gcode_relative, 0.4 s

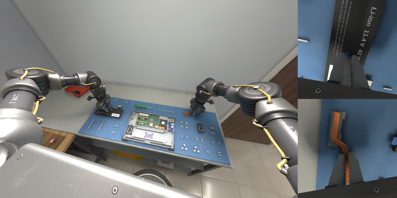R 640 -212 36, 0 0 -100, -89 -46 0, 8. L 497 445 57, 0 0 -100, 100 4 0, 13. Base. Head 14 48. Camera 127 19 692, 65 16 -74, 24 -97 0

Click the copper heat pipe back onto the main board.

T1 G91 G1 X-5.1 Y9.7 Z38.0 A0.0 B0.0 C0.0 S0.0
